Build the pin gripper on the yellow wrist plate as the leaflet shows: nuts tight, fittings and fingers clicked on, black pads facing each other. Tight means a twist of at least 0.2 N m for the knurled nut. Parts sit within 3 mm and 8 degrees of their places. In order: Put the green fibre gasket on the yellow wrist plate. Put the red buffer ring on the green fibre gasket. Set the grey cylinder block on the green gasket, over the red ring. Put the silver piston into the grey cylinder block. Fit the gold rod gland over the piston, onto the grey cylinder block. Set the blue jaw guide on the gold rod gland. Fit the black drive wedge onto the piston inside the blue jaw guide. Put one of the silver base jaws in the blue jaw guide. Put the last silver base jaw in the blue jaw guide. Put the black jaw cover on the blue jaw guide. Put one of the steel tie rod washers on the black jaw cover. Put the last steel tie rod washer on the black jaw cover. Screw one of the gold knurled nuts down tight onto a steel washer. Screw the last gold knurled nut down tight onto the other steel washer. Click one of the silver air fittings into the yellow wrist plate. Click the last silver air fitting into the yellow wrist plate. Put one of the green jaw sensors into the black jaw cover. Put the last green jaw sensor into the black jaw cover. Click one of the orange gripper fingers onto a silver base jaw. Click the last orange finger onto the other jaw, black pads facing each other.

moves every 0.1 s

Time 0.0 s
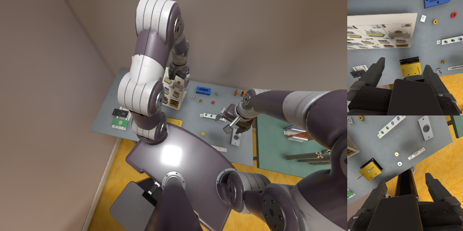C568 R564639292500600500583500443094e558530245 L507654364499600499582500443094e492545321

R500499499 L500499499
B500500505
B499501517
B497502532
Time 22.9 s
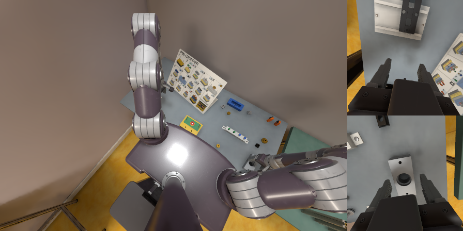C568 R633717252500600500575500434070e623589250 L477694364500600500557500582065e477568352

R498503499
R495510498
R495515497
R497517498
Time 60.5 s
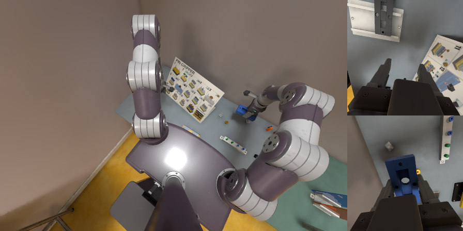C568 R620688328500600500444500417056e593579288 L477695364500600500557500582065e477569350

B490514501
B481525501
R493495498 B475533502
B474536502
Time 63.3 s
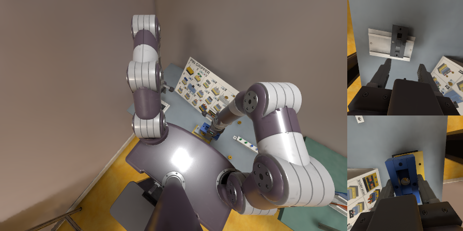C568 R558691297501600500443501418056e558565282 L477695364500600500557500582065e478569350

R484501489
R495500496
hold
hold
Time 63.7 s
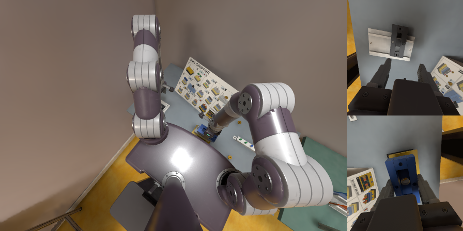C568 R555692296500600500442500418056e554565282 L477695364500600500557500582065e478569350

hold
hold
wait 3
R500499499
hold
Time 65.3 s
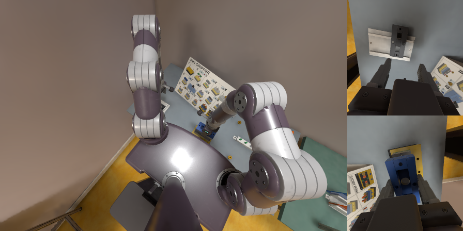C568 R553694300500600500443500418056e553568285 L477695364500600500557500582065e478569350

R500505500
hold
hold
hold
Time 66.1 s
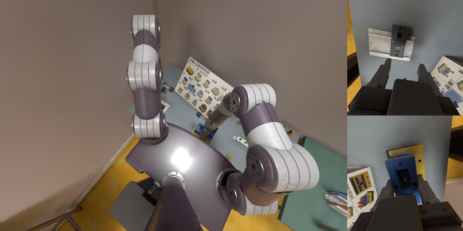C568 R553702301500600499443500418056e553575288 L477695364500600500557500582065e478569350

R500510499
R500505499
R500502499
hold
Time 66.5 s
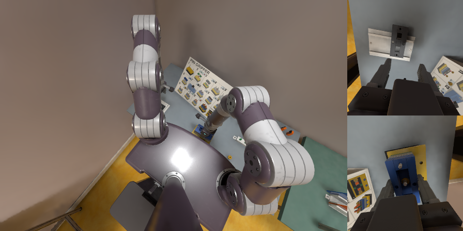C568 R553705300500600500443500418056e553578289 L477695364500600500557500582065e478569350

hold
R500499499500500500510
R500499499500500500509
hold
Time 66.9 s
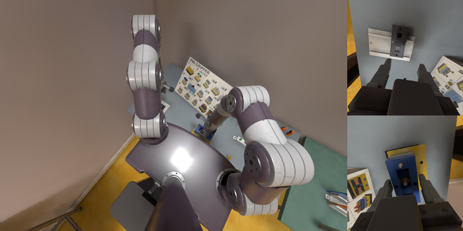C568 R553705301500600500443500418065e553578289 L477695364500600500557500582065e478569350

hold
R502492498
R503477497
R511472494500500500473
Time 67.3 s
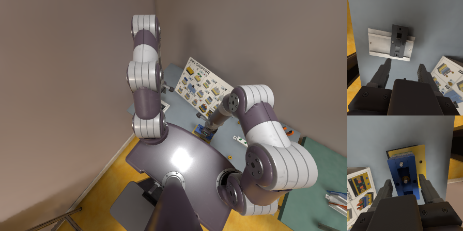C568 R554700300500600500443500418065e553574287 L477695364500600500557500582065e478569350

R525479490500501500500
R541488485
R556496481500501500500
R565504479500502500500
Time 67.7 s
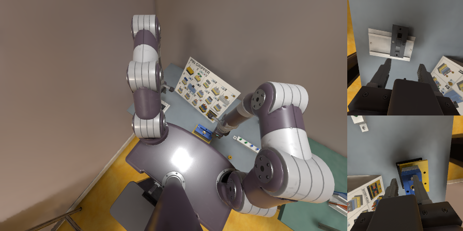C568 R571695295500600501442501418038e568568284 L478695364500600500557500582065e479569350

R566511478499502500500
R566515478499502500500
R566515479500502499500
R567515479500502499500
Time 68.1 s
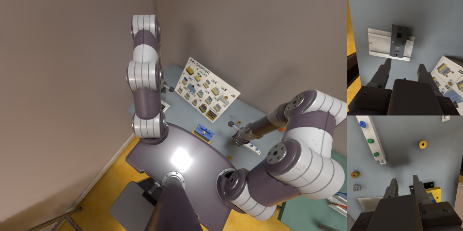C568 R598701285499600500439500420038e594574279 L477695364500600500557500582065e478569350

R567514479499502499500
R560513482499502499500
R547509487
R538507490501501499500
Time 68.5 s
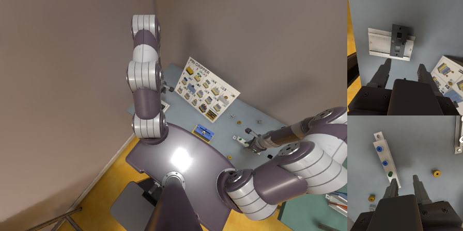C568 R622708277500600499438499422038e613580271 L477695364500600500557500582065e477569350

R534506490
R539509487500501499500
R551513482500502499500
R561516479500502499500
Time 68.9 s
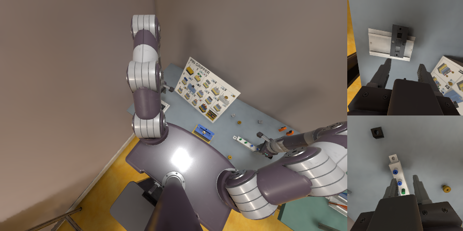C568 R641712271500600500436500423038e623587263 L477695364500600500557500582065e478569350

R564517478500502499500
R557515480
R545511483500501499500e521524486 Le500500499
R529507489500501499500e514517492
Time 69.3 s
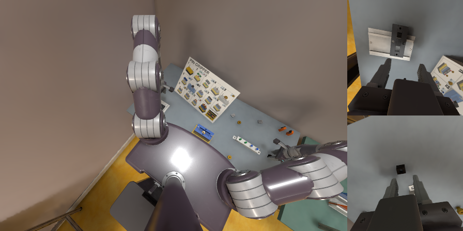C568 R665719263499600500434500425038e632600254 L477695364500600500557500582065e477569350

R512504494e505509496
R502500498e502502500 Le500500500
hold
hold
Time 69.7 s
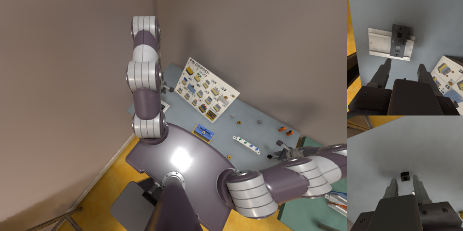C568 R669721261500600500434500425038e633603252 L477695364500600500557500582065e477569350

hold
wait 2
R499499500
R499499501
hold
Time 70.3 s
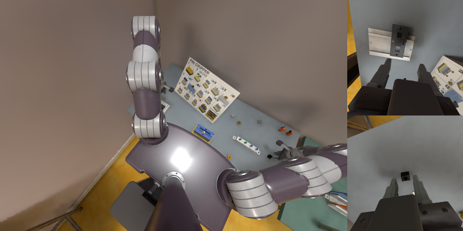C568 R669721262500600500434500425038e633603253 L477695364500600500557500582065e477569350

hold
hold
R498509500
R496517500
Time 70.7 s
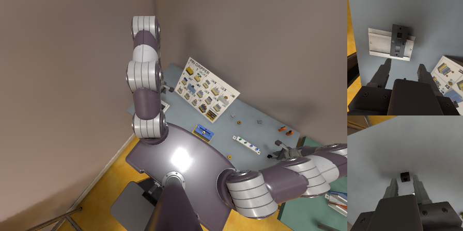C568 R668724262500600500434500425038e633605253 L477695364500600500557500582065e477569350

R497514500
R499508500
R500504500
hold
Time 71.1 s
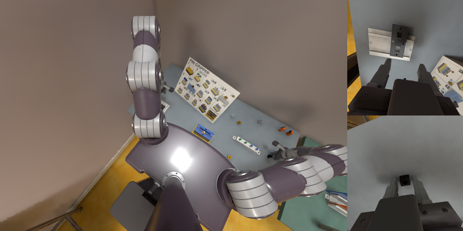C568 R668728262500600500434500425038e633609253 L477695364500600500557500582065e477569350

hold
R499499499500500500462
R499499499
hold
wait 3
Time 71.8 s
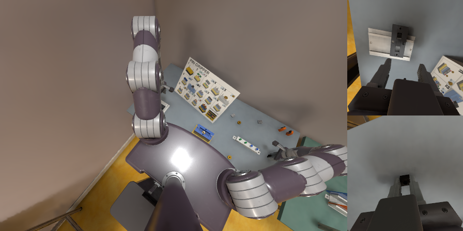C568 R668727262500600500434500425023e633609253 L477695364500600500557500582065e477569350

R492488502
R482477505
R466473510500499500500
R451474515500498501500
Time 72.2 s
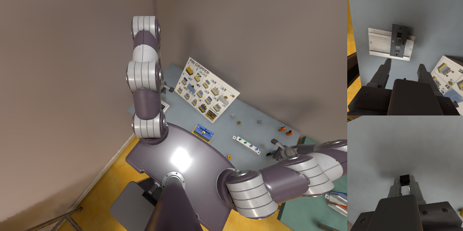C568 R660720265501600500434501425023e631598256 L477695364500600500557500582065e477569350

R442475518
R438478519500498501500
R437480519
R437482519500498501500
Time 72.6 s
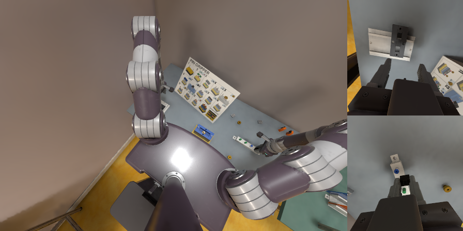C568 R635710274501600501436501423023e622583268 L477695364500600500557500582065e478569350

R437483519499498501500
R438482519499498501500
R438481520500498501500
R437482519500498502500
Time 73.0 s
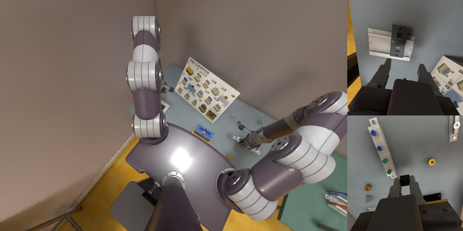C568 R607702282502600499439501421023e605574282 L477695364500600500557500582065e478569350

R437483519500498502500
R438483519501498501500
R438482518501498501500
R438484518500498502500
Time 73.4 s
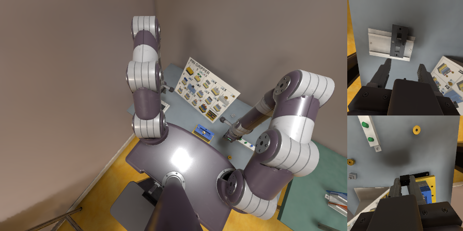C568 R580694291502600500441501419023e579566292 L477695364500600500557500582065e478569349

R441492517500498502500
R446500516500498502500
R457508513
R470512509501499501500
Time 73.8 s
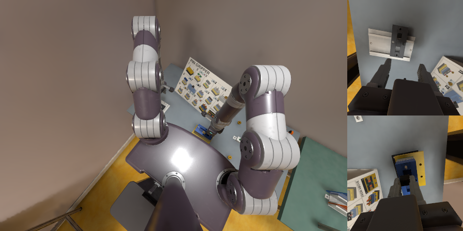C568 R557694299501600499443500418023e556566296 L477695364500600500557500582065e479569350

R485508504
R496502501
R500500499
hold
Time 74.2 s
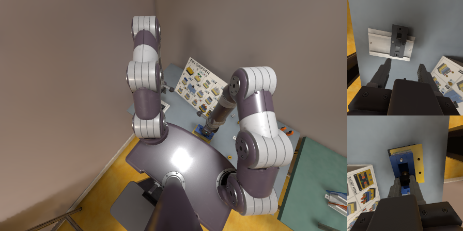C568 R553696301500600500443500418023e552569297 L477695364500600500557500582065e478569349

hold
R500501498
R500504498
R501507499
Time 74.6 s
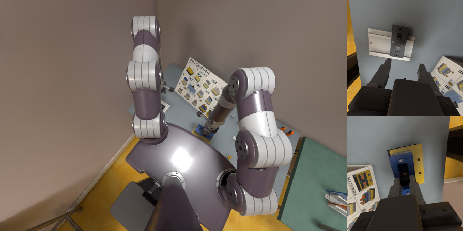C568 R553698300500600500443500418023e552570298 L477695364500600500557500582065e478569350

R501508499
R500509498
R500508498
R500505499
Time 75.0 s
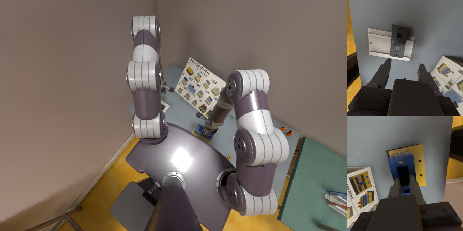C568 R553702300500600500443500418023e552574299 L477695364500600500557500582065e478569350

hold
hold
R500500499500500500510
hold
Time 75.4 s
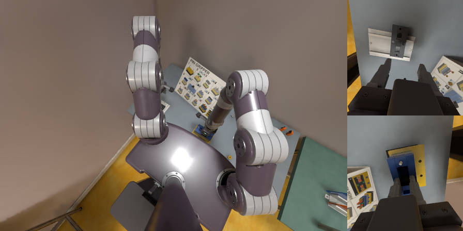C568 R553702300500600500443500418023e552574300 L477695364500600500557500582065e478569350

hold
R501500498
R502498498500500500496
R507488499500498500500
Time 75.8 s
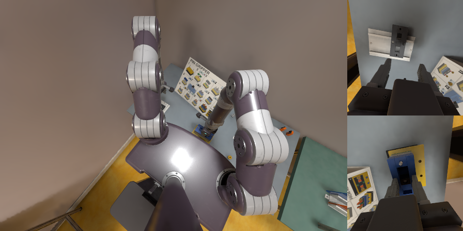C568 R554702300500600500443500418033e553574299 L477695364500600500557500582065e478569350

R515478500500495500500
R531482502500488500500
R546491505500481500500
R551503509500480500500
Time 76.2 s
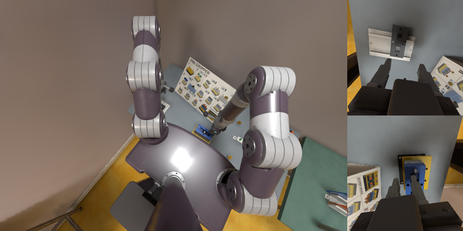C568 R567695302500600500459500409029e565567296 L478695364500600500557500582065e479569350

R552512515500479500500
R555518522500476499500e542522501
R559520529500474499500
R560521535500472500500
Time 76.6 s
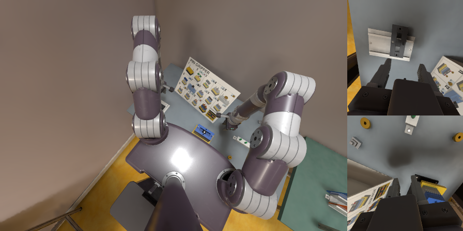C568 R590703311500600499494499400029e584576297 L477695364500600500557500582065e478569349

R557522538501472500500
R552522543501473499500
R545521546501475499500
R535517539501479499500
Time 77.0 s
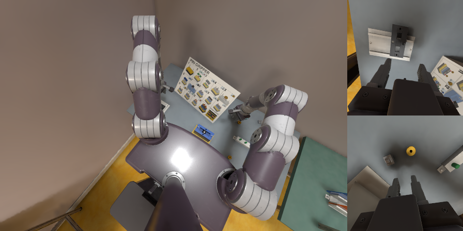C568 R613713329499600499534500406029e594595299 L477695364500600500557500582065e477569349

R525512529501484499500
R514506516
R504501505501498499500
hold
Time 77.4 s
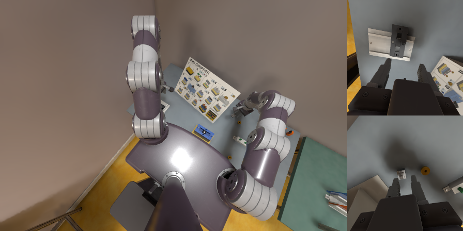C568 R620716337499600499547499412029e596605299 L477695364500600500557500582065e477569349

hold
R498507503
R497514506501499500500
R498517504
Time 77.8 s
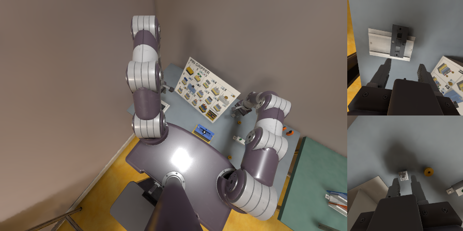C568 R619719339500600500548500412029e595609299 L477695364500600500557500582065e478569349

R499517501
R499513499
R500508498
hold
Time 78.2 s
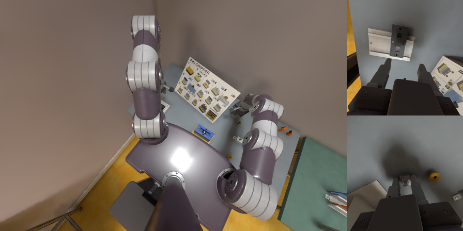C568 R619725340500600500548500412029e595616299 L477695364500600500557500582065e478569349

R500500499
hold
R500500499500500500471
hold
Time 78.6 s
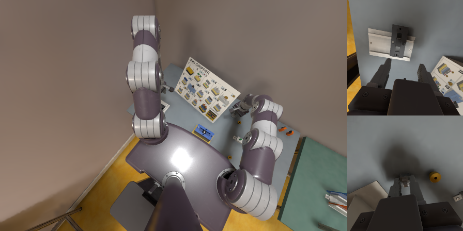C568 R619726340500600500548500412014e595616299 L477695364500600500557500582065e478569349

R500499498
hold
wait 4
R501499498
hold
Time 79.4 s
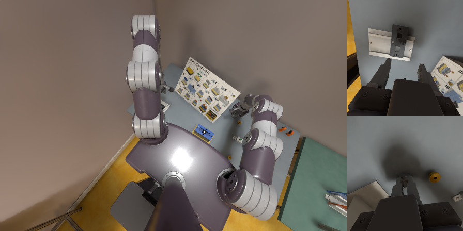C568 R619726339500600500548500412014e595616299 L477695364500600500557500582065e478569349

hold
R500499498
hold
R500496498
R501485496
R501473494500501500500
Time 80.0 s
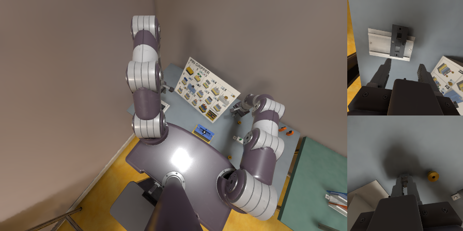C568 R619723339500600500548500412014e595613299 L477695364500600500557500582065e478569349

R496471487500504500500
R489475477499508500500
R479477464499516500500
R468477453500522500500
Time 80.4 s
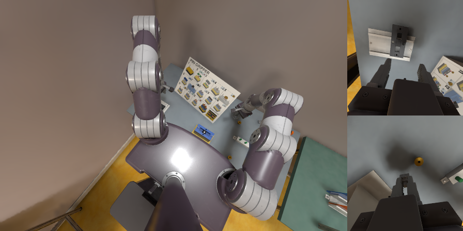C568 R614712329501600500535500406014e595594298 L477695364500600500557500582065e477569349

R459475450500525501500
R452474452499527501500
R447475457498528501500
R444475462499529501500
